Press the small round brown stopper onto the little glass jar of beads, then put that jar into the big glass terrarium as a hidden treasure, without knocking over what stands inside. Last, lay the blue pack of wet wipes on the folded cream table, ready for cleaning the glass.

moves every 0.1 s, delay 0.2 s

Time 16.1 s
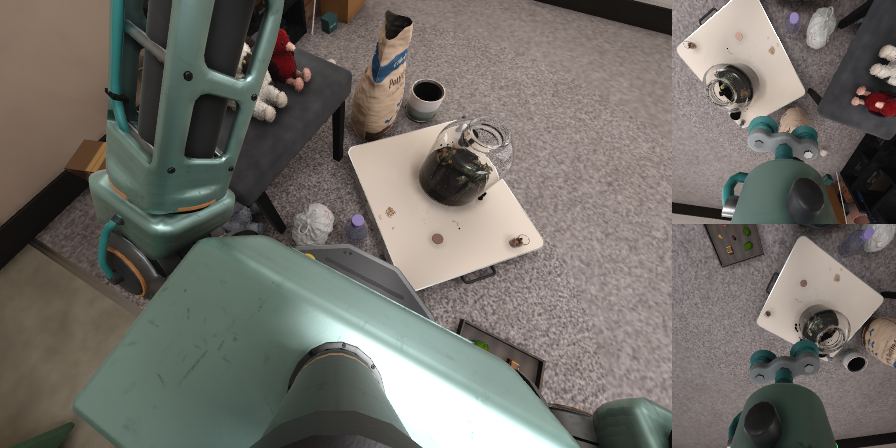C569 R629538309500600500411500546040e585491250 L542533377500600500411500546040e491503314

hold
Re497498498
Re493495495
Re491493492
Re491493491
Re492494492
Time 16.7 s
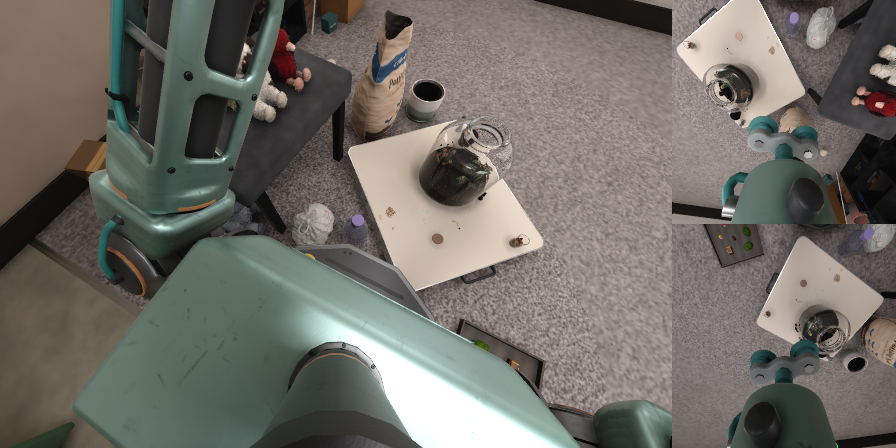C569 R629538309500600500411500546040e584490249 L543533377500600500411500546040e491503314

hold
Re494495493
R500499500
R498500499e495496494
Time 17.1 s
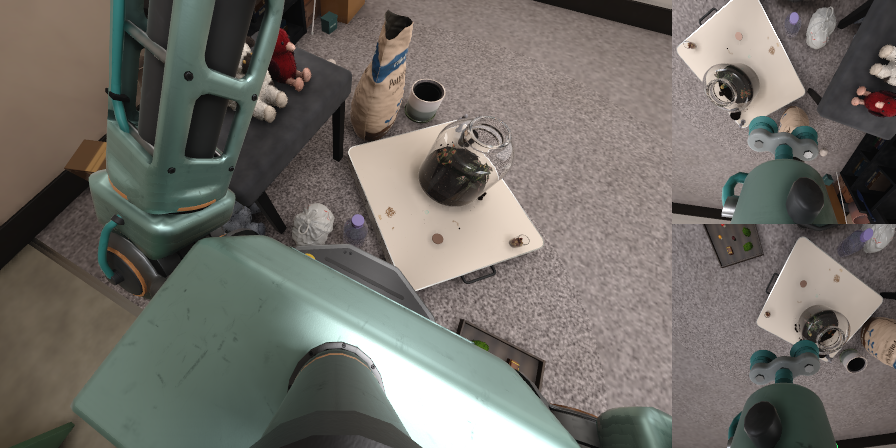C569 R629538309500600500411500546040e581488246 L543533377500600500411500546040e491503314

R498507500500502500500
R495516500499505499500
R492529500499509499500
R489539500498512499500
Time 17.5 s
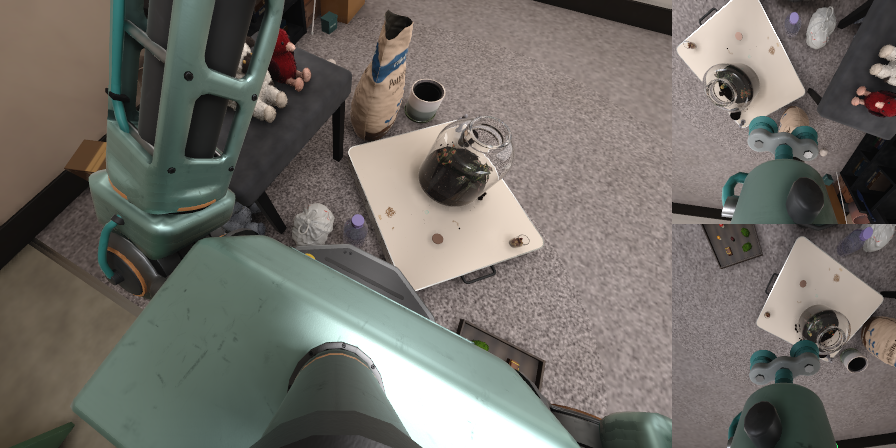C569 R628540309500600500412500548040e579487243 L543533377500600500411500546040e491503314

R487546499498514499500
R486549500498514499500
R485551499498515499500
R486551499498515499500
